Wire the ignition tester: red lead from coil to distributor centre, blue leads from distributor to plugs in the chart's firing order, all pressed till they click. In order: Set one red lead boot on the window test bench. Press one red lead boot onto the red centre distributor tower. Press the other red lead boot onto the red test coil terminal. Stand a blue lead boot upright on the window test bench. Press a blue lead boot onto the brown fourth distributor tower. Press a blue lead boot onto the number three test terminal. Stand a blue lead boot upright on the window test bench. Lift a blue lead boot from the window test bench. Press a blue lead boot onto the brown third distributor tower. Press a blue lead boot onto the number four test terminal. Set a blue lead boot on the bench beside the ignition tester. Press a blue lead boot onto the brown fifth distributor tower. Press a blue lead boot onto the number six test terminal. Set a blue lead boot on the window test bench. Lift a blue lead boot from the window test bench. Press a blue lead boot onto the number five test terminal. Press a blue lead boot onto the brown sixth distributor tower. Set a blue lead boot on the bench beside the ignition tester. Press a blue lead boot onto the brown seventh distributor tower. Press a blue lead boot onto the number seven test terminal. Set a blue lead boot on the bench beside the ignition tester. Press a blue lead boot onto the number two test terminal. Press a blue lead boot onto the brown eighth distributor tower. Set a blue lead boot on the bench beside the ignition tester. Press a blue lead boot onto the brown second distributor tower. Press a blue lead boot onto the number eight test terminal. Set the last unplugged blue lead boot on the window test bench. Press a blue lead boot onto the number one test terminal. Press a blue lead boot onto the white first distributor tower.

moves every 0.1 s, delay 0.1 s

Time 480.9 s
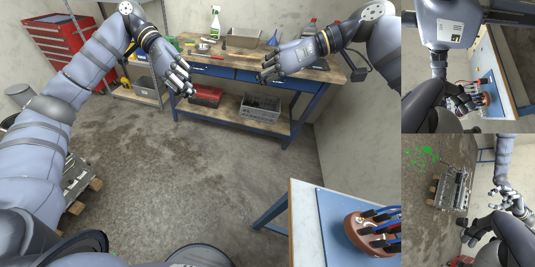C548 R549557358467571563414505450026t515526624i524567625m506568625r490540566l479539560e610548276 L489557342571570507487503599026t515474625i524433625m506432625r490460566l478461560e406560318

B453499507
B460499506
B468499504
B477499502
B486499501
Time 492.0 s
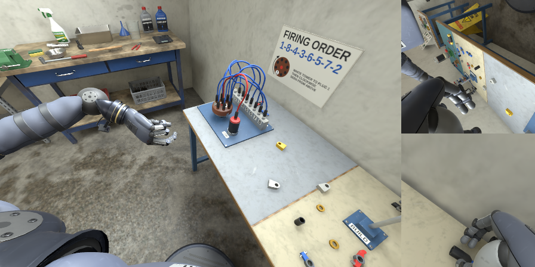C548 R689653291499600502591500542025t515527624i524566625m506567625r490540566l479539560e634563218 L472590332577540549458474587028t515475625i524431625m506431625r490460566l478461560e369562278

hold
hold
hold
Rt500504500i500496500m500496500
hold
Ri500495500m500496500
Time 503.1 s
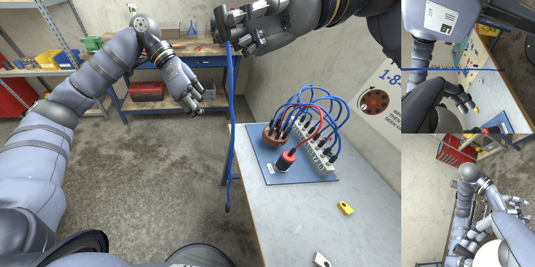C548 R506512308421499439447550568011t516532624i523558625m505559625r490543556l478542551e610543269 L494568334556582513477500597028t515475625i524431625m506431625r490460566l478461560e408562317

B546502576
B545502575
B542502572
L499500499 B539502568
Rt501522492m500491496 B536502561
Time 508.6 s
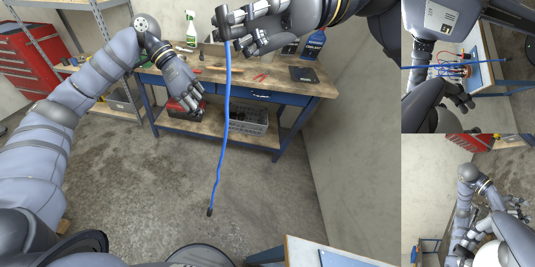C548 R506512309421499439447550568011t515533624i523558625m507559625r490543556l478542551e609543275 L494568334556582513477500597028t515475625i524431625m506431625r490460566l478461560e406562317

hold
B501499498
hold
Rt504522492i499491497m499489495 B502499499
hold
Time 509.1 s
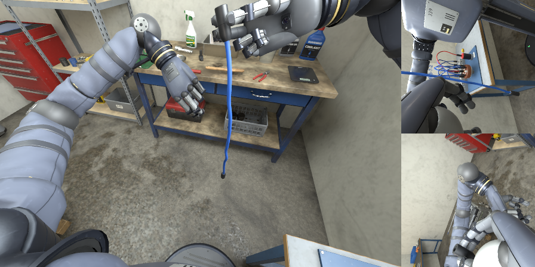C548 R506512309421499439447550568011t515533624i523558625m507559625r490543556l478542551e609543275 L494568334556582513477500597028t515475625i524431625m506431625r490460566l478461560e406562317

B502499500
B502499500
B503499499
B503499499
B504499499
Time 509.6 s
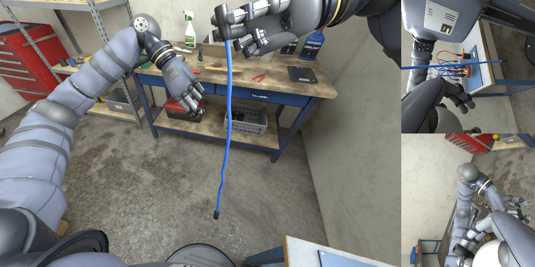C548 R506512309421499439447550568011t516533624i524558625m507559625r490543556l478542551e609543275 L494568334556582513477500597028t515475625i524431625m506431625r490460566l478461560e406562317

B504499500
B504499500
B504499500
B504499499
B505499499
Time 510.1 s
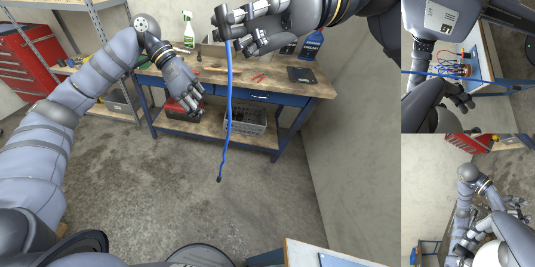C548 R506512309421499439447550568011t516533624i524558625m507559625r490543556l478542551e609543275 L494568334556582513477500597028t515475625i524431625m506431625r490460566l478461560e406562317

B505499499
B505499499
B505499499
B505499498
B505499498
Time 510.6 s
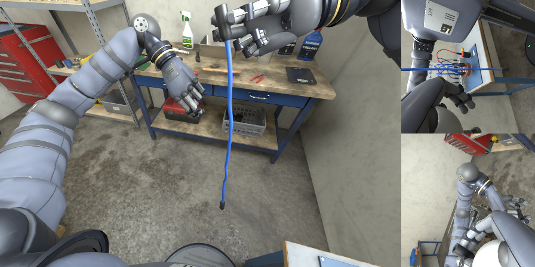C548 R506512309421499439447550568011t516533624i524558625m507559625r490543556l478542551e610543275 L494568334556582513477500597028t515475625i524431625m506431625r490460566l478461560e406562317

B505499498
B506499499
B506499499
B506499499
B505499499
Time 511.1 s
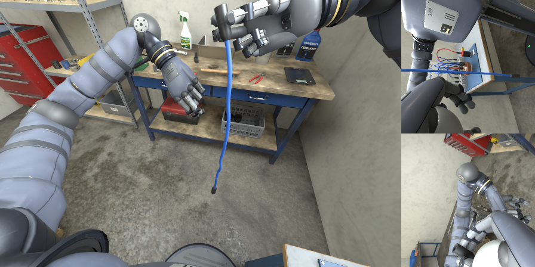C548 R506512309421499439447550568011t516533624i524558625m507559625r490543556l478542551e609543275 L494568334556582513477500597028t515475625i524431625m506431625r490460566l478461560e406562317

B505499499
B505499498
B505499498
B505499498
Rt502521492 B505499498
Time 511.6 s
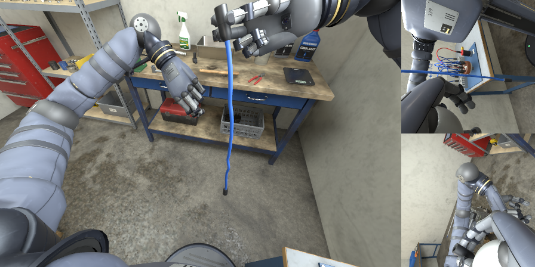C548 R506512309421499439447550568011t516533624i524558625m507559625r490543556l478542551e609543275 L494568334556582513477500597028t515475625i524431625m506431625r490460566l478461560e406562317

B505499498
B505499499
B505499499
B504499499
B504499499
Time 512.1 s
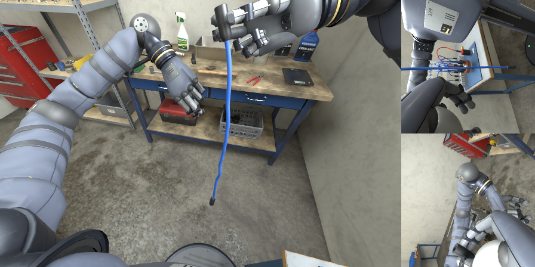C548 R506512309421499439447550568011t516533624i524558625m507559625r490543556l478542551e609543275 L494568334556582513477500597028t515475625i524431625m506431625r490460566l478461560e406562317

B503499498
B503499498
B503499498
B503499499
B502499499
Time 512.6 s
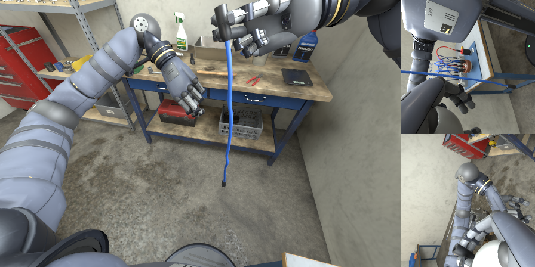C548 R506512309421499439447550568011t516533624i524558625m507559625r490543556l478542551e609543275 L494568334556582513477500597028t515475625i524431625m506431625r490460566l478461560e406562317

B502499499
hold
B501499499
B501499499
hold
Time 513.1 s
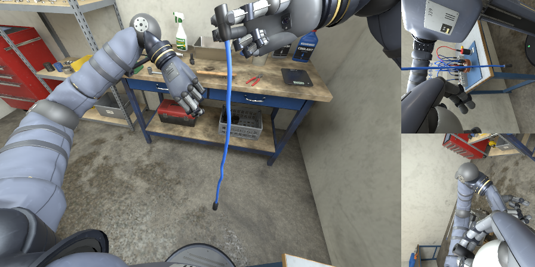C548 R506512309421499439447550568011t516533624i524558625m507559625r490543556l478542551e610543275 L494568334556582513477500597028t515475625i524431625m506431625r490460566l478461560e406562317

B502499500
B505499498
B508499498
B506499500
B502499500
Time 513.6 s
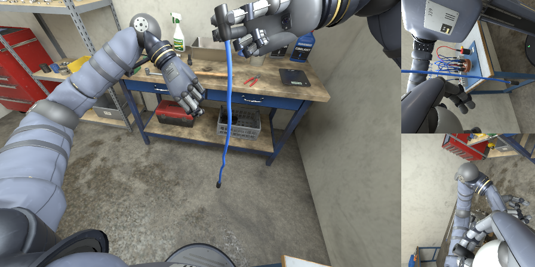C548 R506512308421499439447550568011t516533624i524558625m507559625r490543556l478542551e609543275 L494568334556582513477500597028t515475625i524431625m506431625r490460566l478461560e406562317

B499499494
B498499483
B497500474
L503500500 B497500466
B496500461
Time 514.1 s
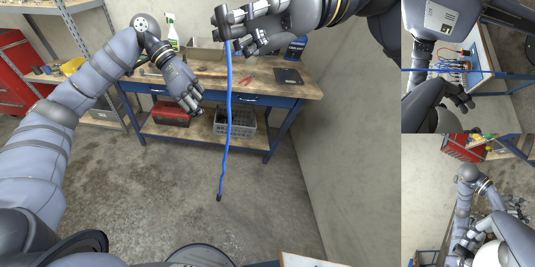C548 R506512308421499439447550568011t516533624i524558625m507559625r490543556l478542551e610543275 L494568334556582513477500597028t515475625i524431625m506431625r490460566l478461560e407562317

R501500500 L501500500500501500500 B496500455
B495500450
R500499498 L500499499 B494500445
B492500440
B492500433
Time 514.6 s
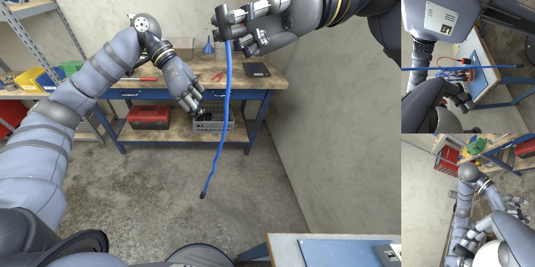C548 R506512308421499439447550568011t516533624i524558625m507559625r490543556l478542551e610543275 L495568334556582513478500598028t515475625i524431625m506431625r490460566l478461560e407562317

R501500499 L501500499 B492500427
B492500423
B491500421
B490500417
L500499499 B490500414
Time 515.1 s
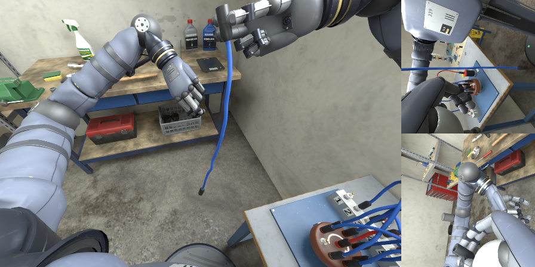C548 R506512308421499439447550568011t516533624i524558625m507559625r490543556l478542551e610543275 L495568334556582513478500598028t515475625i524431625m506431625r490460566l478461560e407562317

R500499498500501500500 B490500412
B490500411
B490500410
B490500409
B489500410
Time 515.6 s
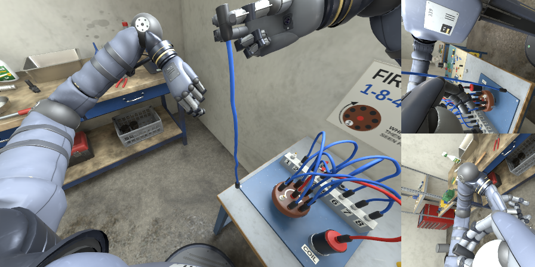C548 R507512308420499440447550569011t516533624i524558625m507559625r490543556l478542551e610543275 L495568334556582513478500598028t515475625i524431625m506431625r490460566l478461560e407562317

B489500412
B490500413
B491500415
B491500419
B491500423
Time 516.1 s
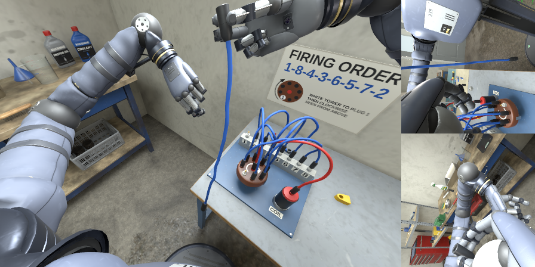C548 R507512308420499440447550569011t516533624i524558625m507559625r490543556l478542551e610543275 L495568334556582513478500598028t515475625i524431625m506431625r490460566l478461560e407562317

B491500427
B491500432
B492500437
R499500500 L499500500 B493499442
B494499448
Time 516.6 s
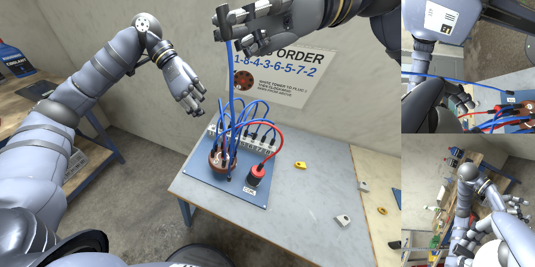C548 R507512308420499440447550569011t516533624i524558625m507559625r490543556l478542551e610543275 L495567334556582513478500598028t515475625i524431625m506431625r490460566l478461560e407562318

B495499456
R498500500500499500500 B495499463
L499500499 B496499470
L498500499 B497499476
B498499484
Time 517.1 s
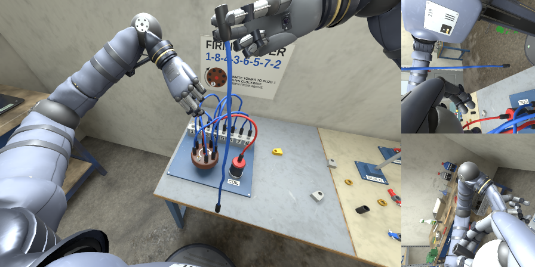C548 R506512308421499439446549569011t516533624i524558625m507559625r490543556l478542551e610543275 L495568334556582513478500598028t515475625i524431625m506431625r490460566l478461560e407562317

L499500501 B498499493
hold
R498500500
hold
hold
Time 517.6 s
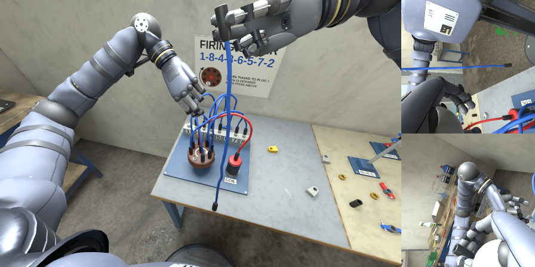C548 R506512308421499439447550568011t516533624i524558625m507559625r490543556l478542551e610543275 L494568334556582513478500598028t515475625i524431625m506431625r490460566l478461560e407562317

hold
B500500500
hold
hold
hold
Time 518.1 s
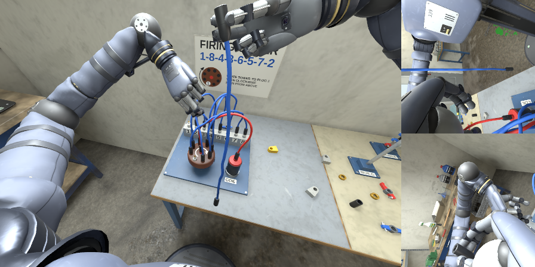C548 R506512308421499439446550568011t516533624i524558625m507559625r490543556l478542551e610543275 L494568334556582513478500598028t515475625i524431625m506431625r490460566l478461560e407562317

hold
hold
hold
hold
hold
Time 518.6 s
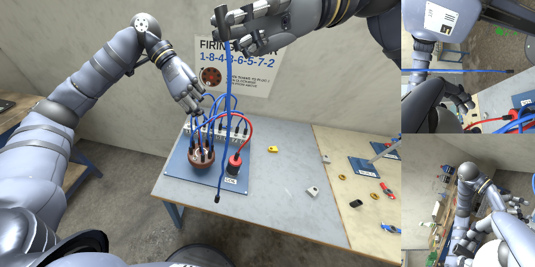C548 R506512308421499439446550568011t516533624i524558625m507559625r490543556l478542551e610543275 L494568334556582513478500598028t515475625i524431625m506431625r490460566l478461560e407562317

hold
hold
hold
hold
hold
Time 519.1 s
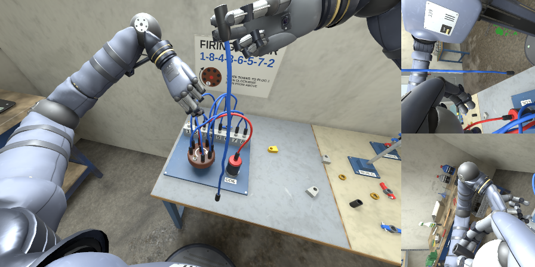C548 R506512308421499439446550568011t516533624i524558625m507559625r490543556l478542551e610543275 L494568334556582513478500598028t515475625i524431625m506431625r490460566l478461560e407562317

hold
hold
hold
hold
hold
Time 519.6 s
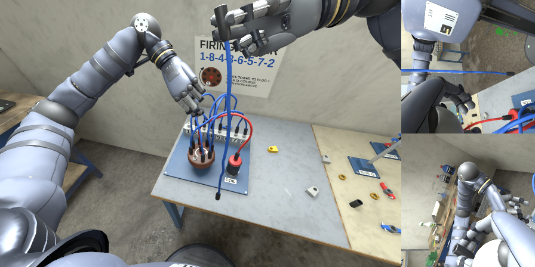C548 R506512308421499439446550568011t516533624i524558625m507559625r490543556l478542551e610543275 L494568334556582513478500598028t515475625i524431625m506431625r490460566l478461560e407562317

hold
hold
hold
hold
hold
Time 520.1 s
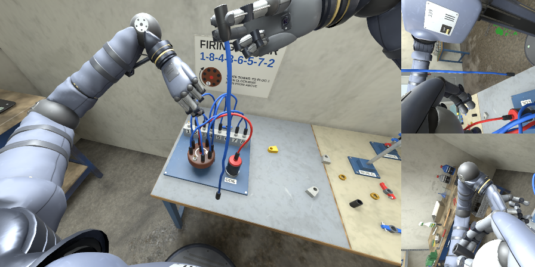C548 R506512308421499439446550568011t516533624i524558625m507559625r490543556l478542551e610543275 L494568334556582513478500598028t515475625i524431625m506431625r490460566l478461560e407562317

hold
hold
R502498497 L502502497500500499500t500507500i500493500m500493500
R503496495501499501500 L504504494501500498500t500516500i500484500m500484500
R506494492503498501500 L506507491502500497500t500517500i500483500m500483500
R508494491503498501500 L508509489502500496500
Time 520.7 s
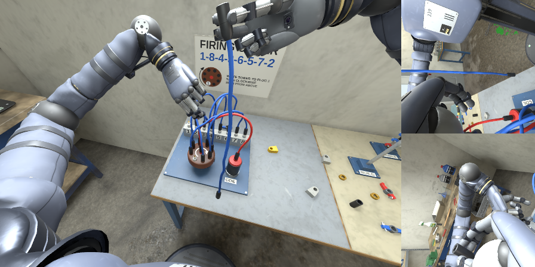C548 R507511307421499438445548568011t516533624i524558625m507559625r490543556l478542551e610543274 L496569333558580514478499598048t515485625i524421625m506421626r490460566l478461560e406564316

R512493489504498501500 L510512486503500495500
R515492489505497502500 L513515484503499495500
R518492488507497502500 L515517481504499494500
R522492488508496502500e505512496 L517520478504499493500
R527493488509496502500 L520523476505499492500
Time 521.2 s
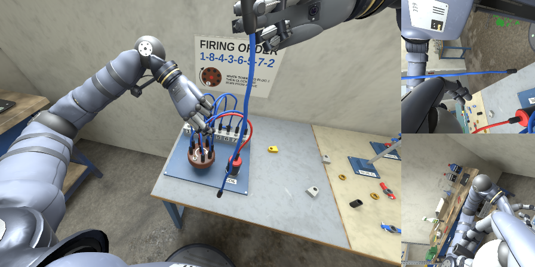C548 R516507300425504434440538570011t516533624i524558625m507559625r490543556l478542551e614547271 L504578323566572520476495597064t515493625i524413625m506413625r490460566l478461560e403572313

R530495489509496502500 L522526475505499492500
R534498491510496502500 L523527475505498493500
R537501494511497502500 L523527475505498493500
R540505497512498501500 L523528476505497493500
R541508500513498501500 L522528477505497494500e503517495
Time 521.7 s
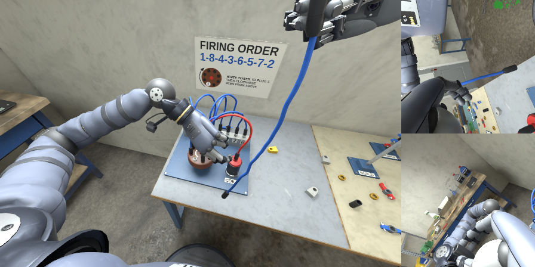C548 R533507296428513432436524573011t516533624i524558625m507559625r490543556l478542551e619552264 L515591312573562528472490596064t515493625i524413625m506413625r490460566l478461560e403583308

R542509502513498501500e510509485 L522527478505497494500
R542511504513498501500e509507486 L521526479506497495500
R541512505513498501500e507508488 L521526479505496495500
R539514506513498501500e505510490 L521525478505496495500
R536516505513499501500e505509490 L519526480505497495500
